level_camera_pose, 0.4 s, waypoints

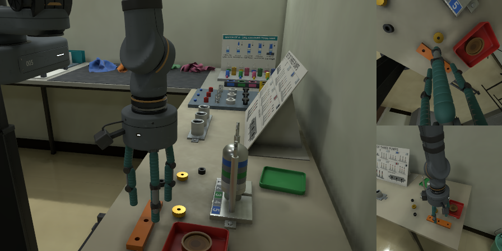R -69 374 543, 0 100 0, 96 1 -28, 66. Base. Camera 429, 0 36 93, 100 -1 0
R483593386500600500596501472066 B500500500

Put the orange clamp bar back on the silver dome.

R481595385500600500598501482066
